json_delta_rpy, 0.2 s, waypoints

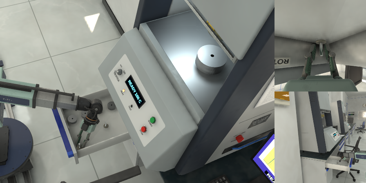R 552 -239 33, -45 -52 -73, 76 -65 0, 28. Base. Camera 623 -1100 1712, 14 56 -81, 98 -16 6

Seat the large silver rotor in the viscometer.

{"arm": {"position": {"x": -3.3, "y": -7.6, "z": 0.0}, "rotation": {"roll": -0.4, "pitch": 0.2, "yaw": -4.8}}, "base": {"forward": 0.2, "left": -0.5, "turn_left": 0.0}}
